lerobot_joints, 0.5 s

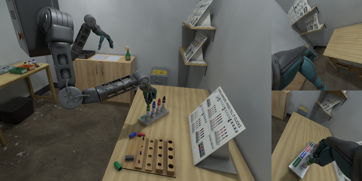R joints -14 21 21 107 39 -65 -24, 440 -437 164, 1 -2 -100, 99 16 1, 0, tips 15 40 124, 24 55 125, 7 53 125, -10 40 63. L joints 20 -7 -27 128 -15 -115 18, 454 70 421, 0 0 -100, -100 0 0, 96, tips 15 12 123, 21 -106 124, 4 -106 125, -13 -107 122. Torso joints 568. Camera -189 -1026 669, 59 67 -44, 76 -65 2
{"right_j1.pos": -13.8, "right_j2.pos": 21.2, "right_j3.pos": 21.1, "right_j4.pos": 107.0, "right_j5.pos": 38.5, "right_j6.pos": -64.8, "right_j7.pos": -24.4, "right_grip.pos": 0, "right_thumb_x.pos": 15.3, "right_thumb_y.pos": 40.1, "right_thumb_z.pos": 124.3, "right_index_x.pos": 23.6, "right_index_y.pos": 54.5, "right_index_z.pos": 125.1, "right_middle_x.pos": 6.7, "right_middle_y.pos": 52.6, "right_middle_z.pos": 125.0, "right_ring_x.pos": -10.1, "right_ring_y.pos": 40.3, "right_ring_z.pos": 63.3, "left_j1.pos": 19.8, "left_j2.pos": -7.2, "left_j3.pos": -27.1, "left_j4.pos": 128.4, "left_j5.pos": -15.5, "left_j6.pos": -115.2, "left_j7.pos": 17.7, "left_grip.pos": 100, "left_thumb_x.pos": 15.1, "left_thumb_y.pos": 12.0, "left_thumb_z.pos": 123.1, "left_index_x.pos": 21.1, "left_index_y.pos": -105.7, "left_index_z.pos": 124.2, "left_middle_x.pos": 4.0, "left_middle_y.pos": -106.2, "left_middle_z.pos": 125.3, "left_ring_x.pos": -12.5, "left_ring_y.pos": -106.9, "left_ring_z.pos": 121.5, "t1.pos": 568.1}

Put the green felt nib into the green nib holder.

{"right_j1.pos": -13.8, "right_j2.pos": 21.1, "right_j3.pos": 21.0, "right_j4.pos": 106.6, "right_j5.pos": 38.5, "right_j6.pos": -64.3, "right_j7.pos": -24.6, "right_grip.pos": 0, "right_thumb_x.pos": 15.3, "right_thumb_y.pos": 41.1, "right_thumb_z.pos": 124.3, "right_index_x.pos": 23.2, "right_index_y.pos": 53.1, "right_index_z.pos": 124.6, "right_middle_x.pos": 6.6, "right_middle_y.pos": 51.9, "right_middle_z.pos": 124.7, "right_ring_x.pos": -10.1, "right_ring_y.pos": 40.3, "right_ring_z.pos": 63.7, "left_j1.pos": 19.8, "left_j2.pos": -7.2, "left_j3.pos": -27.1, "left_j4.pos": 128.4, "left_j5.pos": -15.5, "left_j6.pos": -115.2, "left_j7.pos": 17.7, "left_grip.pos": 100, "left_thumb_x.pos": 15.1, "left_thumb_y.pos": 12.0, "left_thumb_z.pos": 123.1, "left_index_x.pos": 21.1, "left_index_y.pos": -105.7, "left_index_z.pos": 124.2, "left_middle_x.pos": 4.0, "left_middle_y.pos": -106.2, "left_middle_z.pos": 125.3, "left_ring_x.pos": -12.5, "left_ring_y.pos": -106.9, "left_ring_z.pos": 121.5, "t1.pos": 568.1}
